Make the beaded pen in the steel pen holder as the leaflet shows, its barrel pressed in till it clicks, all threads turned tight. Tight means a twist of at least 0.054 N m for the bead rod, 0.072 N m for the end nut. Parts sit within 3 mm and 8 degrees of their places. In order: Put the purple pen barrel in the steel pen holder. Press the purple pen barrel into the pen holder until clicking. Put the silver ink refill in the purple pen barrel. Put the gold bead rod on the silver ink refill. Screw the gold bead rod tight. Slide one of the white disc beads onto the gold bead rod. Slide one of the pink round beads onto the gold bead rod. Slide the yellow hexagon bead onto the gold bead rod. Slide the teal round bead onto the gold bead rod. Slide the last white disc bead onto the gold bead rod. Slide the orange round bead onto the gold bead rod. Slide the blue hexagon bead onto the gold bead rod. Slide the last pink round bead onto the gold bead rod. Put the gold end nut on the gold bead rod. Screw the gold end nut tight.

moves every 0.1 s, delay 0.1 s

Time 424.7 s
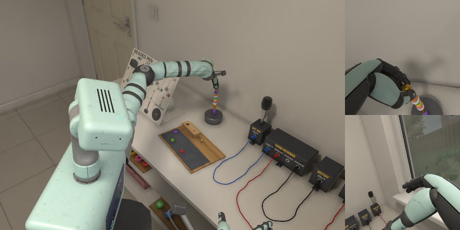C539 R538638330545544578589479460081t513490603i518589604m503590605e448613252 L556695551534594501504499400011t517473603i520449605m504450603e473651500

L499498498500492500500t497490498i499505499m500503500
Lt501479492i498511496m500510496
Lt502476490i498512496m499511495
L499497499
Li498512496m500510496
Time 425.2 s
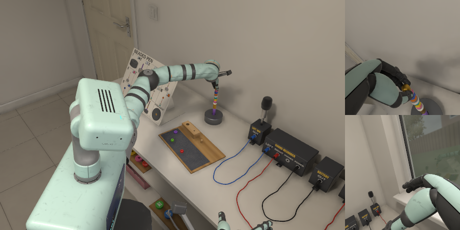C539 R538638330545544578589479460081t513490603i518589604m503590605e448613252 L557695551534594505516500401007t513470603i520451605m505450604e475653500

Li498512495
L498497499500501500500t503478490
L497498500500517500500
L497499501499538500500e483468498
L500498500500549500500e484489501
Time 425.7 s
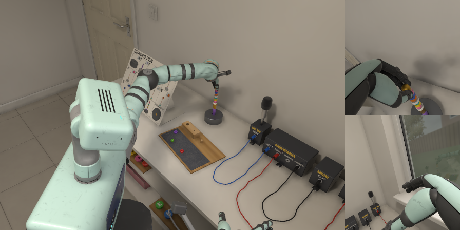C539 R539638330545544578589479460081t513490603i518589604m503590605e448613252 L557696551533594499498499400007t514471603i521452605m506451604e471646499

L500496503501551499500
L499497503500541498500
L500498500500521498500
hold
hold
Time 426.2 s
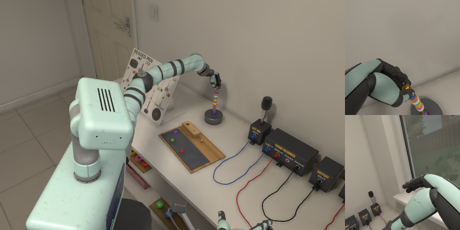C539 R538638331545544578589479460081t513490603i518589604m503590605e448613252 L557696552527594478437500422006t517471604i521451605m506452603e469657502

hold
Lt497477490m499507497
Lt498488496i498506498m500503499
Lt501500500i500500501m501500500
Lt501501500i500499500m501499500
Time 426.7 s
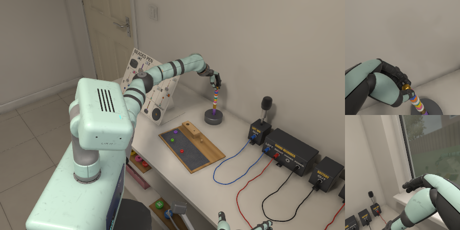C539 R538638330545544578589479460081t513490603i518589604m503590605e448613252 L557695552527594479438500422008t517472604i521450605m505452604e469657502

Lt500501500i500499500m500498500
L499498498t499501499i500498499m500497500
hold
hold
hold
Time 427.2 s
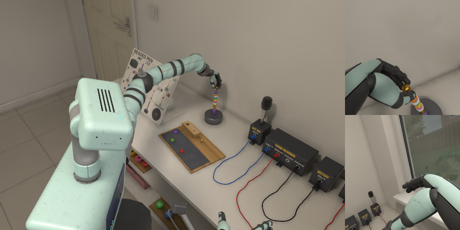C539 R538638330545544578589479460081t513490603i518589604m503590605e448613252 L557695551527594478438500422013t517474603i521448604m506448604e469657502

L498497499500494500500
L498497499500482500500
L498497497500470500500
L498498495500459501500e508474493
L497499495500456500500e512501498
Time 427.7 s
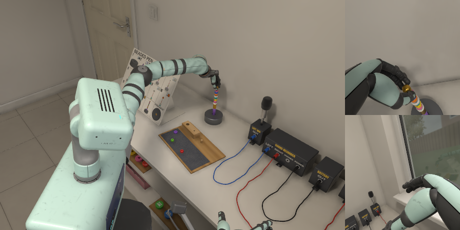C539 R538638330545544578589479460081t513490603i518589604m503590605e448613252 L557696551532594491475499403014t517474603i521448604m506448604e470647500

L499497498500462499500
L500497498500473500500t496499501i499502501m500498501
L500497498500486500500i499503501
Lt497498501i499504500
Lt499497501i500504500
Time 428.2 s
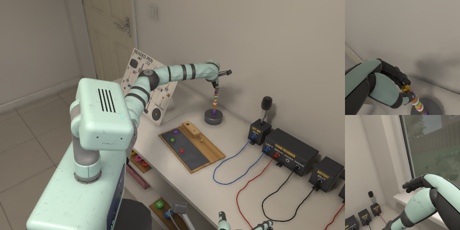C539 R539638330545544578589479460081t513490603i518589604m503590605e448613252 L557695551534594505517499401013t513474604i520450605m506446605e475653500

L498498498t500499500i500501500m499500500
Lt501490497i499505498m499505499
Lt501488495i498507497m499506498
Lt500490496m500504498
Lt501487496i498509497m500505498
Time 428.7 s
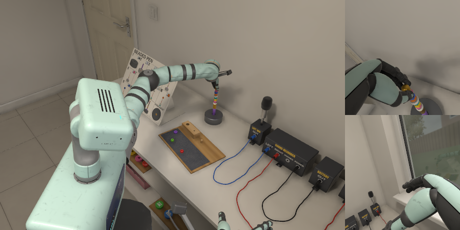C539 R538638330545544578589479460081t513490603i518589604m503590605e448613252 L557695551534594505517499401008t513471604i520451605m505449604e475654500

Lt501485495i498510497m500506498
L498498500500508500500t502483494i498511496m500507498
L497499501500528500500
L498499500500544500500t502481492i498511495m500507497e483474499
L499498501500552500500t500478491i497512495m500508497
L499497503500549499500t499477489i497513494m500509496
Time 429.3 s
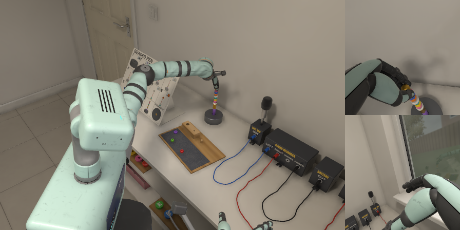C539 R538638330545544578589479460081t513490603i518589604m503590605e448613252 L557695551531594489470499404006t516470604i520453605m505450604e469649500

L499498502500530498500
L499498499500512498500t495479490
Li498508497m499510496
L497497499500500500500
L497497500t496481491i499504498m499512495
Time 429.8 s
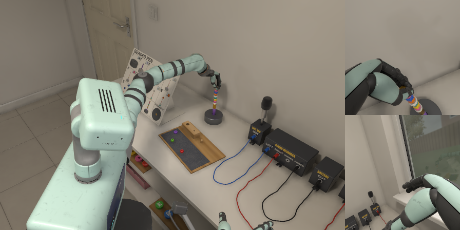C539 R539638330545544578589479460081t513490603i518589604m503590605e448613252 L557695551527594478437500422000t516467603i519459603m505449604e469657501

hold
hold
hold
L498498499
Lt495482491i499503499m500513494
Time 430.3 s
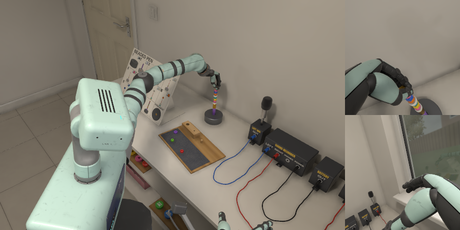C539 R538638330545544578589479460081t513490603i518589604m503590605e448613252 L557695551527594478438500422000t516466603i519459603m505449604e469657501

hold
hold
Lt497485494i499502499m500511495
Lt498494498i500501500m500504499
Lt500501500i500499500m499500500
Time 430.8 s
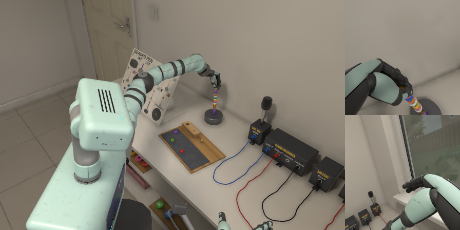C539 R538638330545544578589479460081t513490603i518589604m503590605e448613252 L557695551527594478438500422000t516467603i519459603m505449604e469657501

Li500499500m499499500
Lt499501500i500498500m500498500
Lt499502500i500498500m500498500
Lt499503500i500498500m500497500
Lt498502499i500498499m500499500
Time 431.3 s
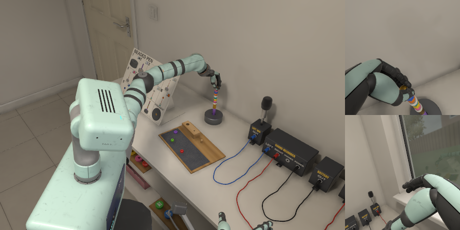C539 R538638330545544578589479460081t513490603i518589604m503590605e448613252 L557695551526594478438500422007t517470604i520455604m505446605e469657501

Lt498501499m500501500
hold
L498497499500499500500i500501499
L497496499500489500500
L497496499500477500500t499499500i499502500
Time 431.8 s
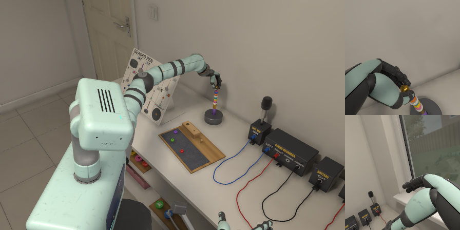C539 R538638330545544578589479460081t513490603i518589604m503590605e448613252 L557695551527594479440499420011t516473603i520452603m505447605e468655501

L497498496500465500500t499498500
L496499496500455500500i499503499
L497498497500456500500t500497500i499504499
L499497498501465500500t497502501i500498501m501501500
L499497498501480500500t498504501i500496501m501504500
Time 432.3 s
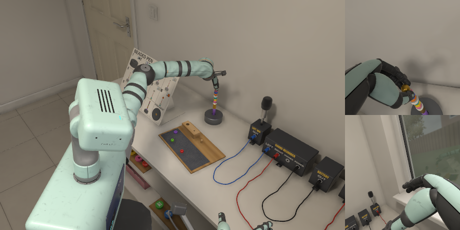C539 R539638330545544578589479460081t513490603i518589604m503590605e448613252 L557695551534594501505499400010t515472603i520452604m505447605e474651500

Lt499499500i500499500m500501500
Lt501488497i499505499m500505498
Lt501486496i499507498
hold
L499498500500501500500t501487495i499508497m499505497
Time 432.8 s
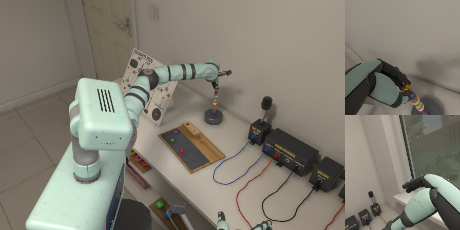C539 R538638330545544578589479460081t513490603i518589604m503590605e448613252 L557695551533594506516500401009t513471604i520450605m505449604e475653500

L498499501499517500500t501485494i498509497m499507497
L497499501499537500500m500506497
L499498500500549499500t501484494i498509497e482492502
L500496503500553499500t499481492i498512495m500506498
L499497504500541498500t498480491i498513495m500508497
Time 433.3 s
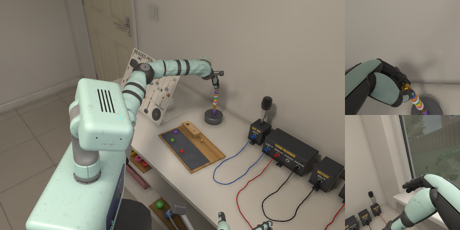C539 R538638330545544578589479460081t513490603i518589604m503590605e448613252 L556695551530594486461499408007t517470603i520450605m505450603e468652501

L501498500500520498500t497478490m500509496
L499497498t495478489m500507497
Lm500506498
Lt494480491i498509496m500505498
Lt497480491m500507497
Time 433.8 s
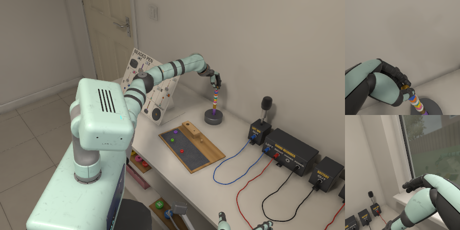C539 R538638330545544578589479460081t513490603i518589604m503590605e448613252 L557695551526594479438500422005t518469603i520453604m505451603e469658501

Lt497490496i499505498m500504498
Lt501500500i500501500m500501500
Lt500501500i500499500m500499500
Li500498500m500498501
Lt499500499m500497500
Li500499500
L498497499500493500500
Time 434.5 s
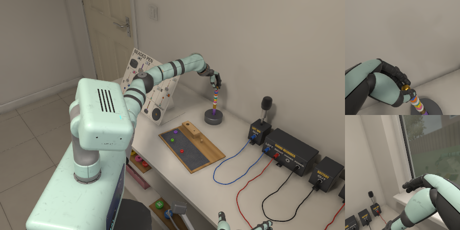C539 R538638330545544578589479460081t513490603i518589604m503590605e448613252 L557695551527594478438499422011t519472603i520450605m505449604e469658501

L497497498500482500500t499500500
L498497496500468500500m500501500
L498499495500456501500e510477494
L497498496500455500500e515505499
L499496498501463499500
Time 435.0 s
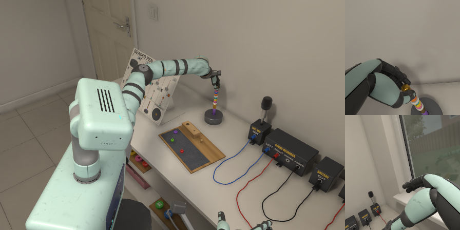C539 R538638330545544578589479460081t513490603i518589604m503590605e448613252 L557695551533594494486499401012t518473603i520449605m505448604e471649500

L499498498501476500500t495499501i500499500m500496502
L499498498500489500500t495503501m500497502
Lt497493498i499504499m500502500
Lt500484495i498509498m500509497
Lt502478491i498511496m499511495
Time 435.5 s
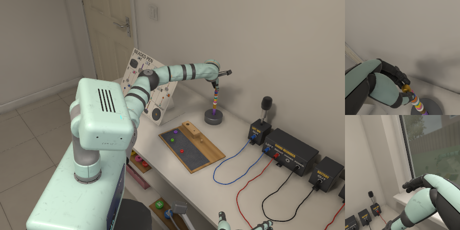C539 R538638330545544578589479460081t513490603i518589604m503590605e448613252 L557695551534594505516500401011t513472604i520450605m505448605e475653500

Li498511496
Lt502484494i498510497m500507497
hold
L498498500500511500500
L497499501499531500500
L499500500499547500500t502481492i498510496m499508497
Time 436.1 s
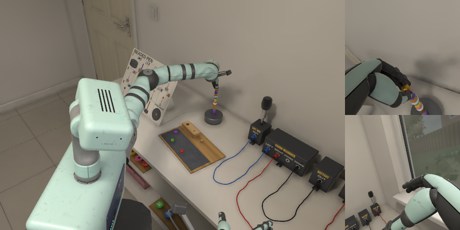C539 R539638330545544578589479460081t513490603i518589604m503590605e448613252 L557695551534594500503499400008t513471604i520451605m505450604e471649500

L500497502501553499500t501478491i498512495m499508497
L499497503501546498500t499477489i498515494m500508497
L500498501500526498500t498479490i498514494
Lt497479490m500507497
Lt497477489
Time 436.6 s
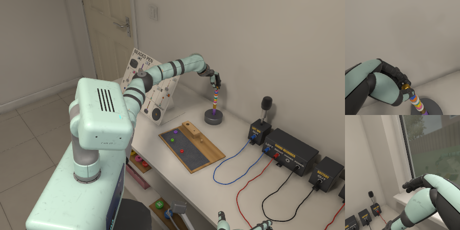C539 R538638331545544578589479460081t513490603i518589604m503590605e448613252 L557696552527594478438500422006t517470604i520452605m505452603e469658502

hold
Lt496483493i498510496m501504499
Lt497491497i499505498m501502500
Lt500498500i500501500m500501500
Lt501500500i500499500m499500500
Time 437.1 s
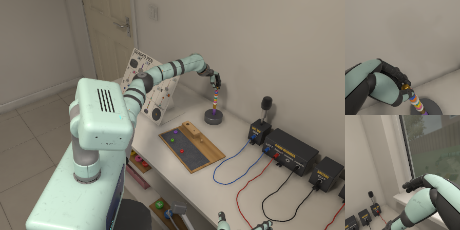C539 R538638330545544578589479460081t513490603i518589604m503590605e448613252 L557695551527594478438500422007t516471604i521451605m504451604e469658502

Lt500500499i500499500m500499500
Lt500501499i499498500m500497500
Lt499502500i499498500m500497500
Lt498508500i500492500m500491501
Lt497512500i500489500m501486501
Lt497510500m501490501
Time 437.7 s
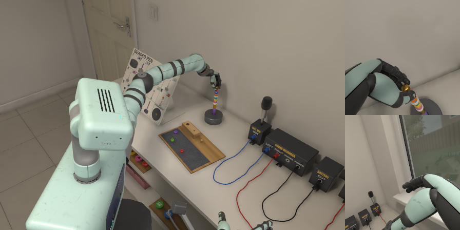C539 R538638330545544578589479460081t513490603i518589604m503590605e448613252 L557695551527594478438500422020t516477604i520444605m504444604e469658502

hold
Li500498500
hold
L497495500
L495487501
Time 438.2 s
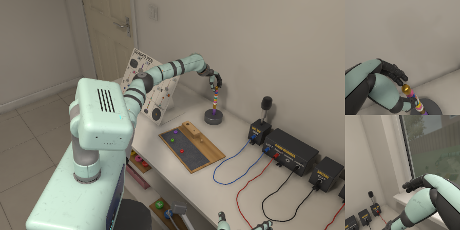C539 R538638330545544578589479460081t513490603i518589604m503590605e448613252 L557695552527594478438500422035t514485604i520437605m505437605e469657502

L492479503
L489473502t499500501
L484477498t499504501i500495500m501495501
L479488489t499510500i500489500m501490500e473502504
L474497483t500514500i500485500m500485500e465515506
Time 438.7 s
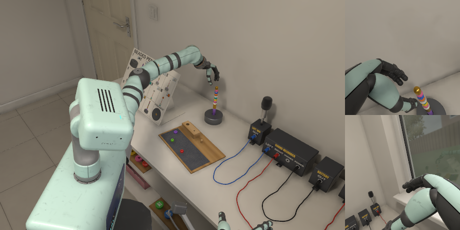C539 R538638330545544578589479460081t513490603i518589604m503590605e448613252 L550686551527594478438500422044t513489605i520432606m505432605e462654502

L469500481t500517500i500483500m500483500
L467503478t500517499i500487500m500483500
L471504479
L479502484i500495499
L488501490
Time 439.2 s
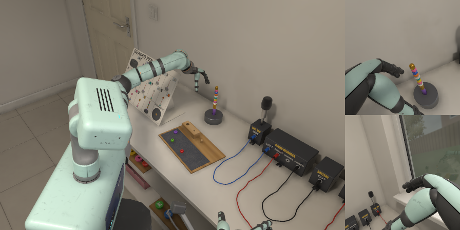C539 R538638330545544578589479460081t513490603i518589604m503590605e448612252 L535687541527594479438500422081t512510603i520414605m505411605e443663503

hold
hold
L499498499
hold
hold
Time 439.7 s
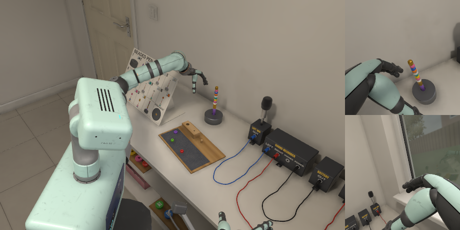C539 R538638330545544578589479460081t513490603i518589604m503590605e448612252 L534688541527594478438500422081t512510603i520411604m505410605e441664503

hold
hold
hold
hold
hold
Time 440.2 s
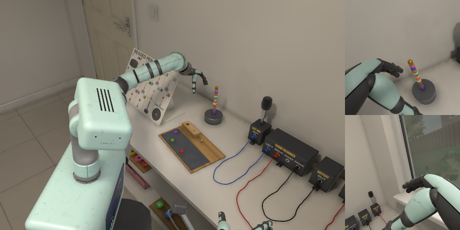C539 R538638330545544578589479460081t513490603i518589604m503590605e448612252 L534688540527594478438500422081t512510603i520411604m505410605e442664503

hold
hold
hold
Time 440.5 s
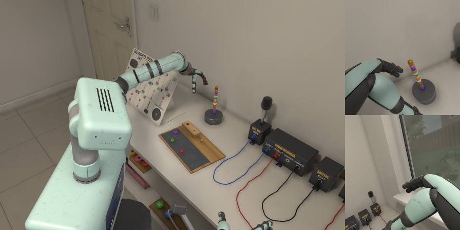C539 R538638330545544578589479460081t513490603i518589604m503590605e448612252 L534688540527594478438500422081t512510603i520411604m505410605e442664503

hold
hold
hold
hold
hold
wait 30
done
